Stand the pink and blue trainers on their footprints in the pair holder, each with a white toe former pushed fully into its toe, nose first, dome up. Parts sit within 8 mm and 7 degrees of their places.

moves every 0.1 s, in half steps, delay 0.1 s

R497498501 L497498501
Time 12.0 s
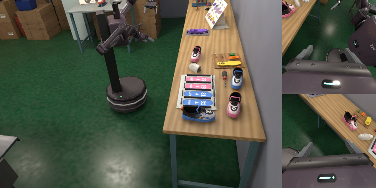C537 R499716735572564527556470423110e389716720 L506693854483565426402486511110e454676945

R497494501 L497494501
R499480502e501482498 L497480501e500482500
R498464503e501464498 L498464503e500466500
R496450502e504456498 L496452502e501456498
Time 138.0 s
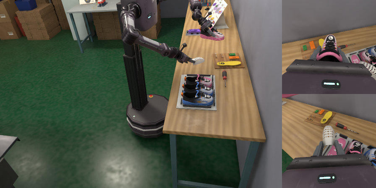C537 R578720632576558528535500406039e466636589 L632696680565564459446500416053e593629784

R488430412498532499500 L456542429501480498500e510542370
R487432414498530499500 L457542430500478500500e496548369
R487430414500532500500 L456542429500478500500
R489430415500532500500 L456542431500478500500
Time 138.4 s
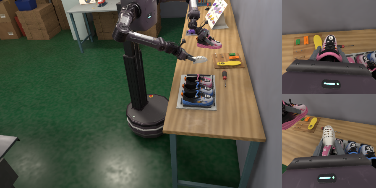C537 R576705612581558509511500401039e453630589 L623705663571564470461500408054e596639756

R488430417500532500500 L460538438500482500500
R488430417500532500500 L465532448500484500500
R487436426498528499500 L476522466498488499500
R490444437498524499500 L483512481498494499500
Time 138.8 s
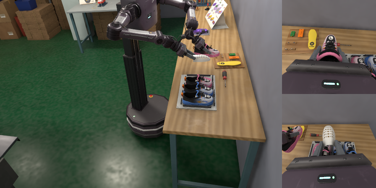C537 R573690592581558489487501401039e444627591 L615715649574564481475501403053e588651733

R493460457500518500500
R497476477499510502500 L497498501499500502500
R498488492
R498496499498502499500
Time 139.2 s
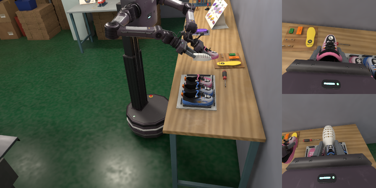C537 R572681582579558478473500404039e442626591 L613716646575564483478500403053e585653729

R499498502 L498496503
hold
hold
hold
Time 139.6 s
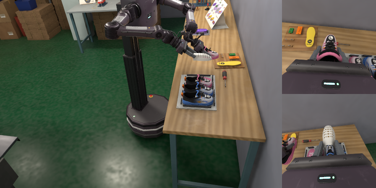C537 R572681581579557477472500404039e442626591 L613716646575564483477500403053e585653729

R501498507 L499498506
R500498509 L501498507
R501498507 L501498507
hold
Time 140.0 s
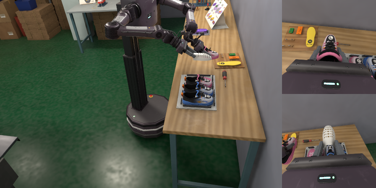C537 R572681582579557477472500404039e442626591 L613716646575564483477500403053e586653730

L498496503
hold
hold
B498493500
B495481499
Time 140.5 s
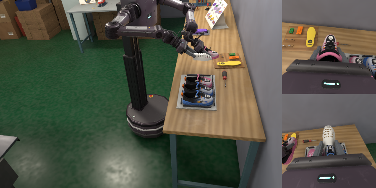C537 R572681582579557477472500404039e442626591 L613716646575564483477500403053e586653730

B492469499
B490461499
B488458499
B489462498
